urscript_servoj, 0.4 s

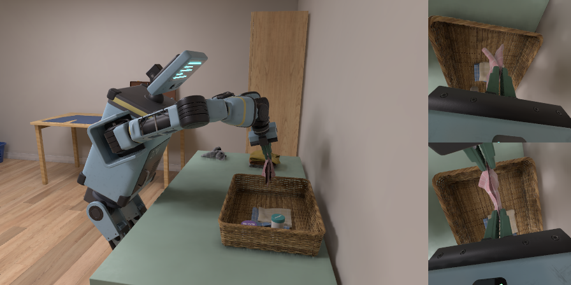R joints 139 17 -111 79 -68 61 -35, 609 -31 241, 25 27 -93, 97 0 26, 4. L joints 128 23 -94 81 95 -76 -33, 609 66 238, 26 -20 -95, 96 -2 27, 5. Torso joints 424. Base. Camera 621 -1301 622, -18 95 -25, 98 19 1
servoj([2.4207, 0.3024, -1.9294, 1.3726, -1.1942, 1.0712, -0.6134]) # right
rq_move(245) # right
servoj([2.2409, 0.3949, -1.6393, 1.4147, 1.6634, -1.3183, -0.5841]) # left
rq_move(243) # left
set_torso([0.424])
set_base([0.000, 0.000, 0.0000])

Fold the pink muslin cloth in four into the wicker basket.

servoj([2.3455, 0.2224, -1.9295, 1.1531, -1.2075, 1.0516, -0.7479]) # right
rq_move(255) # right
servoj([2.2075, 0.3137, -1.6614, 1.2070, 1.6384, -1.2568, -0.7122]) # left
rq_move(240) # left
set_torso([0.423])
